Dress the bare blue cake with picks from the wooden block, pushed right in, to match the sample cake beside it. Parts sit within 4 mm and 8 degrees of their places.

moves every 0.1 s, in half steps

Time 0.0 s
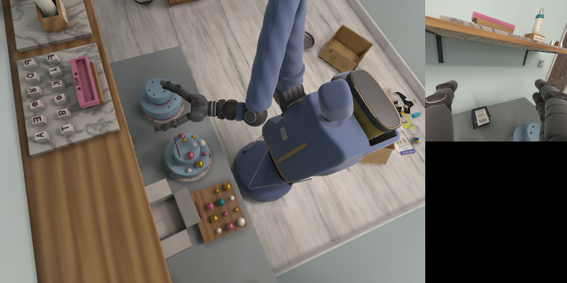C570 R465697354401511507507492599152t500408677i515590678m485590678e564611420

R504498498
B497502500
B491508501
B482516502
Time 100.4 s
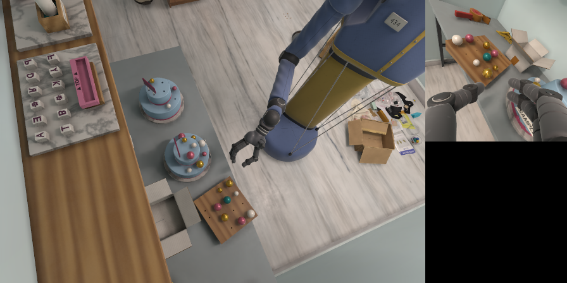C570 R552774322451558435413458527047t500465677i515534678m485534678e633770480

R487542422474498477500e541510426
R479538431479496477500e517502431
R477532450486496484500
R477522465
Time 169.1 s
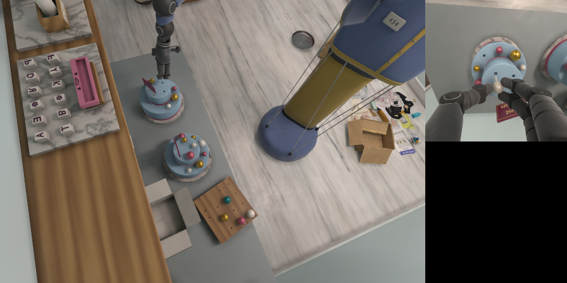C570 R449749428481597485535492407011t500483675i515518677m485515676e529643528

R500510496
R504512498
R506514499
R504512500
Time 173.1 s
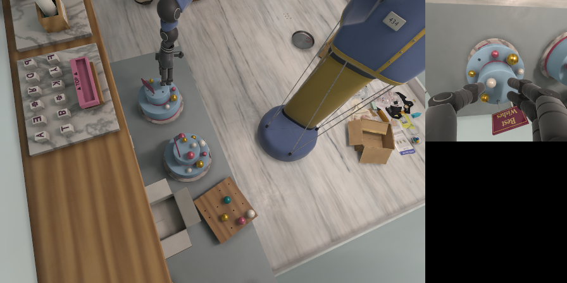C570 R453753424479596482530489405045t500466677i515533678m485534678e529644529

R552452438485520505500
R560462424481524505500
R568480415478526505500
R574500414476528504500
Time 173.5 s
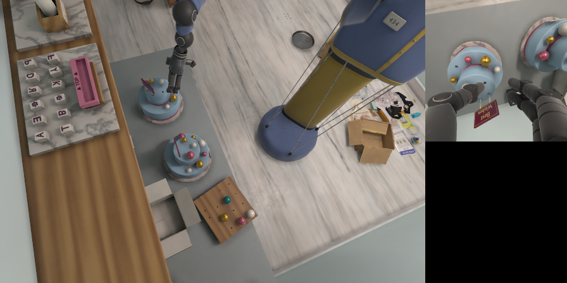C570 R466747408471592474513477404046t500465677i515534678m485534678e530643530

R574514414473528502500
R574520414472526499500
R572522417471526498500e496522483
R572522417471528498500e494522480
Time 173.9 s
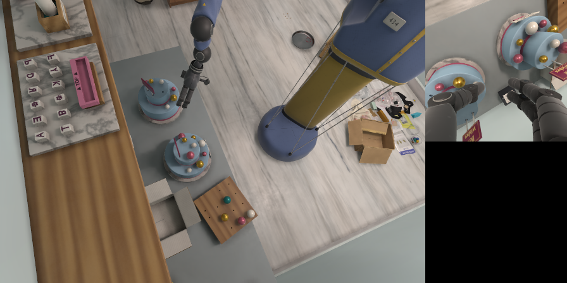C570 R478751392466587464496461408046t500465677i515534678m485534678e529648527

R572520417470526496500
R569518418470526496500
R568516420471526494500
R566514419470524491500
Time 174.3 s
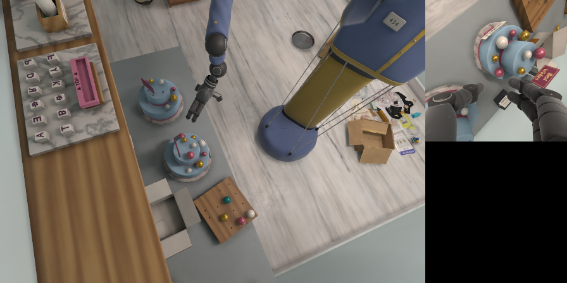C570 R493755375461580454477443421046t500465677i515534678m485534678e527655521

R566514419470524491500
R566514419471524489500e495546462
R569512418470524488500e497548458
R567512417471524487500e498552457
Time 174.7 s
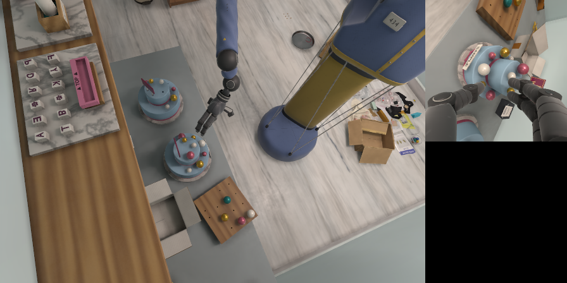C570 R506758357458573445459431440046t500465677i515534678m485534678e526665512

R568512420471522487500
R566512419472522485500
R566512419473522483500
R568512415471522482500e511566444
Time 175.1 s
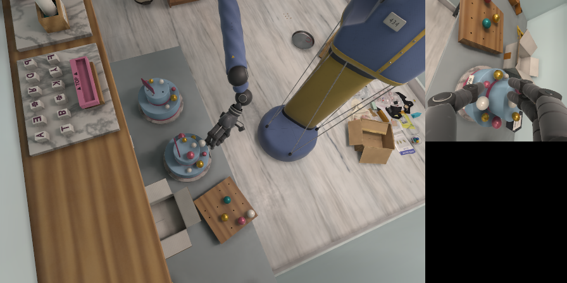C570 R520761340457566439442428463046t500465677i515534678m485534678e528678501

R568512415471522482500e513566440
R570512414474522482500
R570512414475522480500
R572512413473522479500e529574431
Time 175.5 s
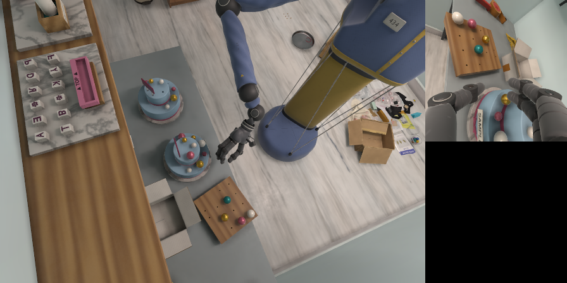C570 R534764321456561434427433487046t500465677i515534678m485534678e532694487

R573516416476520478500e532570428
R572516413478520479500e536570426
R577518413478520479500e541572422
R576520415478520479500e546570421
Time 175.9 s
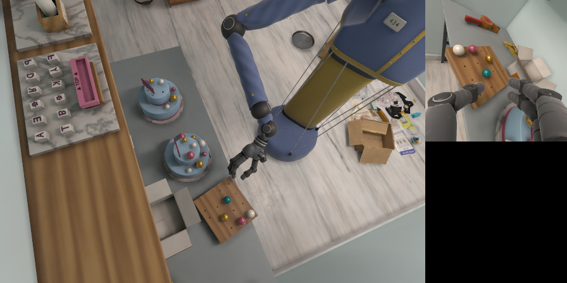C570 R552769301455557431415448512046t500465677i515534678m485534678e540709470

R575522417480520479500e549564420
R575524417482518480500e554560416
R573528416482518480500e557556415
R568532415484518481500e561554413
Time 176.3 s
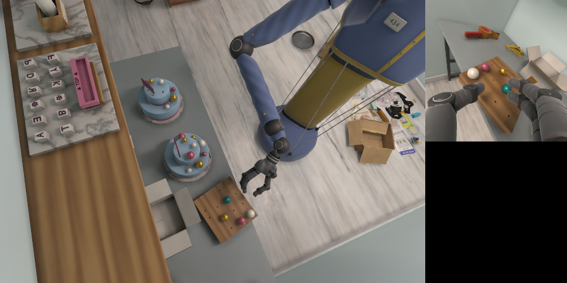C570 R567775283455555430411465530046t500465677i515534678m485534678e551722453

R557536418484516483500e560546417
R543536426488514485500e556538429
R529534438492510490500
R515528453496504495500
